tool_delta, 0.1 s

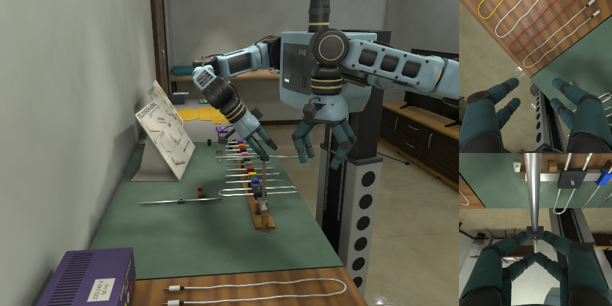R 107 345 1013, 64 77 6, -9 0 100, 17, tips 18 -17 130, 19 16 131, -19 5 127, -19 -5 127. L 189 266 734, 2 100 0, -82 1 57, 50, tips 19 33 131, 19 -33 131, -19 -33 131, -19 33 131. Base. Camera 579, 0 33 94, 100 1 0

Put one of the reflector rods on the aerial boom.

R517501521500500500485t501524489i500464478m500478485r500522485 L500500500500500500499t500501500i500500500m500500500r500500500 B500500500
